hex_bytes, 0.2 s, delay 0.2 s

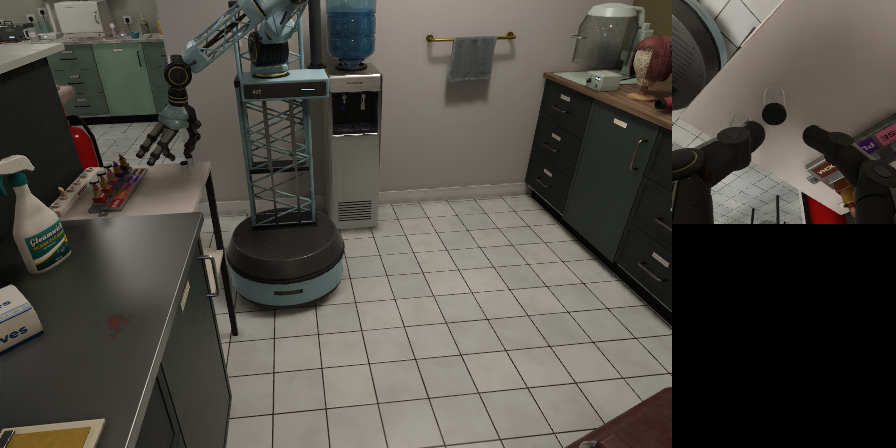R -542 540 1443, -19 98 8, -63 -6 -78, 35, tips 0 -30 176, 30 124 157, 0 28 178, -30 125 157. Base. Camera 1486, -1 50 87, 100 2 0

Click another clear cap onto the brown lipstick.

8057EF8078188037F9C44800800800800800800800800800800800800800800800
